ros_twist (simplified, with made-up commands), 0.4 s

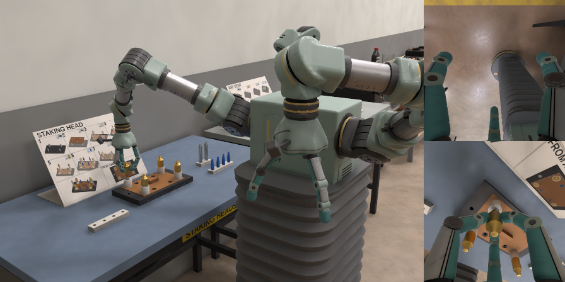R 138 -692 106, 0 0 -100, -98 -19 0, 20, tips 0 -18 145, 16 9 145, -16 9 146. L 486 229 366, 0 0 -100, 51 -86 0, 142, tips 0 82 147, 71 -41 147, -71 -41 147. Base. Camera 1139 570 698, -74 -61 -30, -63 77 -2

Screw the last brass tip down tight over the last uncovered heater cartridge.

right_twist: {linear: {x: -0.001, y: 0.000, z: -0.023}, angular: {x: 0.00, y: 0.00, z: 0.00}}
right_gripper: {position: 0.006}
right_thumb: {thumb_x: 0.000, thumb_y: 0.000, thumb_z: 0.000}
right_index: {index_x: 0.000, index_y: 0.000, index_z: 0.000}
right_middle: {middle_x: 0.000, middle_y: 0.000, middle_z: 0.000}
left_twist: {linear: {x: 0.000, y: 0.000, z: 0.000}, angular: {x: 0.00, y: 0.00, z: 0.00}}
left_gripper: {position: 0.142}
left_thumb: {thumb_x: 0.000, thumb_y: 0.000, thumb_z: 0.000}
left_index: {index_x: 0.000, index_y: 0.000, index_z: 0.000}
left_middle: {middle_x: 0.000, middle_y: 0.000, middle_z: 0.000}
cmd_vel: {linear: {x: 0.000, y: 0.000}, angular: {z: 0.000}}
